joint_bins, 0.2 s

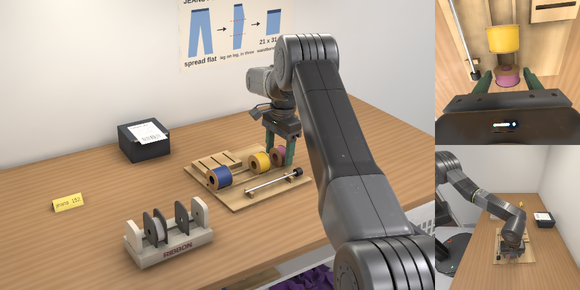R joints 55 76 32 0 71 -115, 424 -640 43, 0 0 -100, 86 -50 0, 70. Torso joints 481. Camera 60 507 737, 38 -79 -49, -90 -44 1

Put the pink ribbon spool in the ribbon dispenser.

128 128 128 128 128 128 69 128
